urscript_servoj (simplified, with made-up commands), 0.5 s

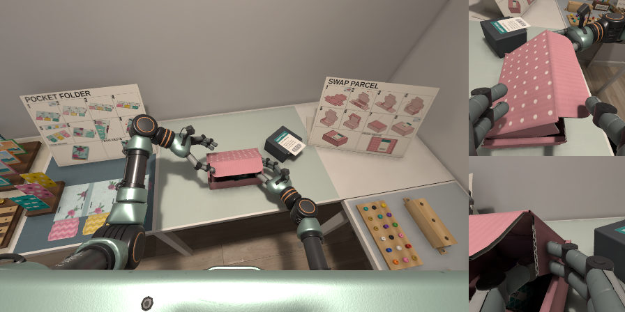R joints -15 -4 93 90 -29 -2, 523 -103 896, 86 48 -15, 47 -88 -12, 0, tips 0 -8 146, 12 7 147, -12 8 146. L joints 19 5 86 60 -101 19, 507 81 967, -3 -81 -59, -99 -4 11, 89, tips 0 54 146, 12 -53 147, -12 -52 147. Torso joints 796. Base. Head 0 56. Camera 123 1 1545, 56 0 -83, 0 -100 0
right: servoj([-0.2575, -0.0624, 1.6174, 1.5717, -0.5074, -0.0415])
right: rq_move(255)
right: set_thumb([0.000, -0.008, 0.146])
right: set_index([0.012, 0.007, 0.147])
right: set_middle([-0.012, 0.008, 0.146])
left: servoj([0.3240, 0.0880, 1.5091, 1.0539, -1.7561, 0.3233])
left: rq_move(75)
left: set_thumb([0.000, 0.054, 0.146])
left: set_index([0.012, -0.053, 0.147])
left: set_middle([-0.012, -0.052, 0.147])
set_torso([0.796])
set_base([0.000, 0.000, 0.0000])
set_head([0.0008, 0.9789])

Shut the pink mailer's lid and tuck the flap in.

right: servoj([-0.2549, -0.0612, 1.6138, 1.5722, -0.5100, -0.0402])
right: set_thumb([0.000, 0.010, 0.137])
right: set_index([0.012, -0.003, 0.143])
right: set_middle([-0.012, -0.003, 0.142])
left: servoj([0.3501, -0.0663, 1.4312, 0.8938, -1.7105, 0.2910])
left: rq_move(74)
left: set_middle([-0.012, -0.052, 0.146])
set_base([0.000, 0.000, -0.0006])
